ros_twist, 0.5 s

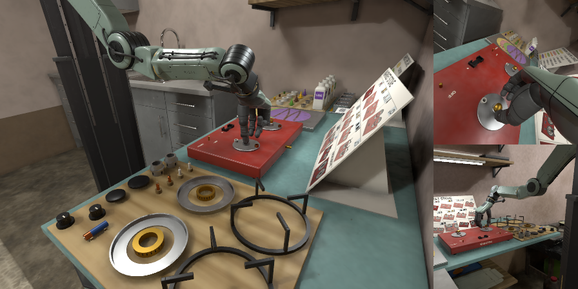R 381 527 86, 0 1 -100, -67 74 0, 37, tips 21 24 150, 31 81 150, 8 81 150, -14 48 80. Base. Camera 1005 259 373, -88 21 -43, 26 97 -4

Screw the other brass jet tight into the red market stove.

twist: {linear: {x: -0.005, y: -0.009, z: 0.000}, angular: {x: 0.00, y: 0.00, z: 0.00}}
gripper: {position: 0.021}
thumb: {thumb_x: -0.005, thumb_y: 0.014, thumb_z: -0.004}
index: {index_x: 0.000, index_y: 0.000, index_z: 0.000}
middle: {middle_x: 0.000, middle_y: 0.000, middle_z: 0.000}
ring: {ring_x: 0.000, ring_y: 0.000, ring_z: 0.000}
cmd_vel: {linear: {x: 0.000, y: 0.000}, angular: {z: 0.000}}
